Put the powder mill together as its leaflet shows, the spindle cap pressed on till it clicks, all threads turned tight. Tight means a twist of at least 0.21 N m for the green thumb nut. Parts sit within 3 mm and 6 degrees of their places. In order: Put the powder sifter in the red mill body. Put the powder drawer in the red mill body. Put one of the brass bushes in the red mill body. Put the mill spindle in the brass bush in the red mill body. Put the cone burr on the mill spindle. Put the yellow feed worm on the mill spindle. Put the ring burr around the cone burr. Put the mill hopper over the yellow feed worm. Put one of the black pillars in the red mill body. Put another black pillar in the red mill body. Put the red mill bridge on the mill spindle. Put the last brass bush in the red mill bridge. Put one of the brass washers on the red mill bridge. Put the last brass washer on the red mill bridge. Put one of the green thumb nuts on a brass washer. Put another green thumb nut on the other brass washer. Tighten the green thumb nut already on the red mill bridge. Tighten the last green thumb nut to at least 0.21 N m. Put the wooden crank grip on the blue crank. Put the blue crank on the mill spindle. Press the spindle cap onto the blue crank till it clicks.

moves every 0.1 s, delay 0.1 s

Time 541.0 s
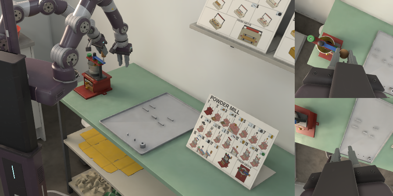C531 R468785798505599512593500463028e436671762 L439789847527587540579503439027e372699798

L498502496
L498503497
L498504499
L498505500
L498505500
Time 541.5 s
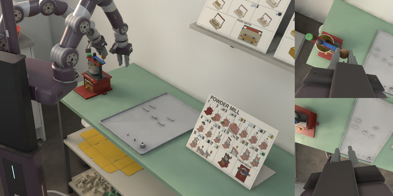C531 R468785798505599512593500463028e436671762 L439791846527587540579503439027e372700798

L498504500500500499500
L498504499
L498504499
L498504499
L498504500
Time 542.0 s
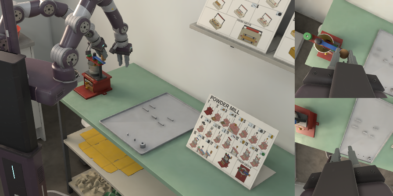C531 R468785798505599512593500463028e436671762 L439794846528587540579503439027e373701798

L498505500
L498505500
L499504499
L499503499
L499503499
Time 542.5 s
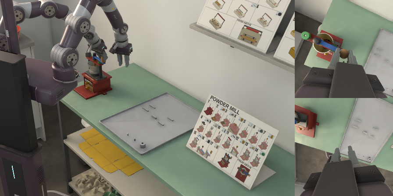C531 R468785798505599512593500463028e436671762 L439797846528587540579503439027e374704799

hold
L498500500
hold
hold
L498499499500500500510
L498499499500500500509
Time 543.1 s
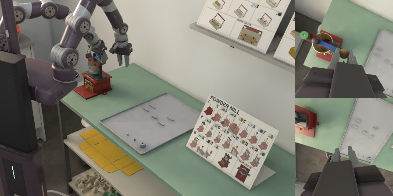C531 R468785798505599512593500463028e436671762 L439798846528587540579503439027e374704799

hold
L499499500
L499497500
L499492499
L498484499
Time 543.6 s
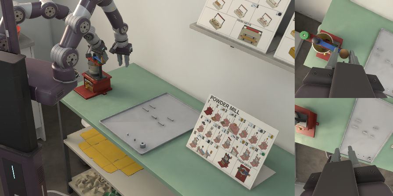C531 R468785798505599512593500463028e436671762 L438798846528587540579503439036e373703799

L495473500
L488467503499500501500
L473473507497500502500
L460483510495500503500
L452492512494500504500
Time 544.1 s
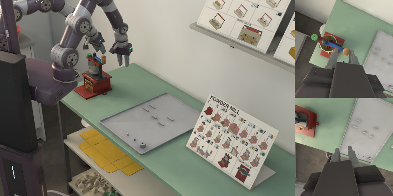C531 R469785798505599512593500463028e436671762 L433786847527588539579503439036e368694798

L449497514494499505500
L449499514494499505500
L449500513494500505500
L450500512494500504500
L452500512494500504500
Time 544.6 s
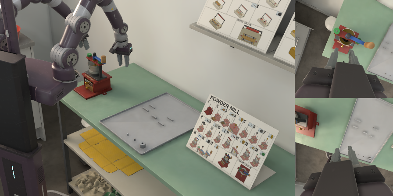C531 R468785798505599512593500463028e436671762 L408784855520594529579502438036e356685804

L458500510495500504500
L467500508496499503500
L477500505497499502500
L486499503498500502500
L493499501
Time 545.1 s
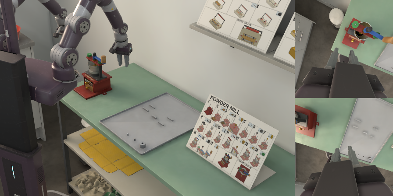C531 R468784798505599512593500463028e436671762 L389784861515596521579501439036e348682808

hold
hold
hold
hold
hold
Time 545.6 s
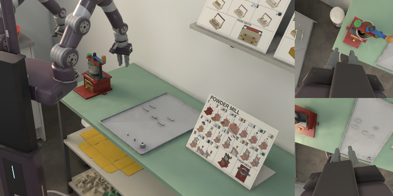C531 R468784798505599512593500463028e436671762 L388784861514597521579502438036e347682809

hold
hold
hold
L499499499
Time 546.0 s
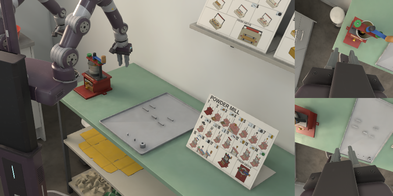C531 R468785798505599512593500463028e436671762 L388784861514597521579502438036e347682809

done
